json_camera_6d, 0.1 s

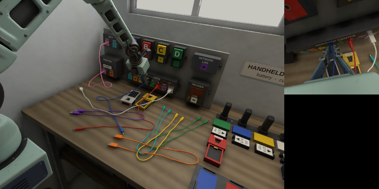R 15 -78 950, 24 46 86, 86 31 -40, 11. Base. Camera 1307, 8 -85 -52
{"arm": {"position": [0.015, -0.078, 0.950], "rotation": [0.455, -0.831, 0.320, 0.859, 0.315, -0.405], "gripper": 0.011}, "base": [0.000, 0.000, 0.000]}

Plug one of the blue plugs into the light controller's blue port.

{"arm": {"position": [0.015, -0.078, 0.950], "rotation": [0.455, -0.831, 0.321, 0.859, 0.315, -0.404], "gripper": 0.022}, "base": [0.000, 0.000, 0.000]}
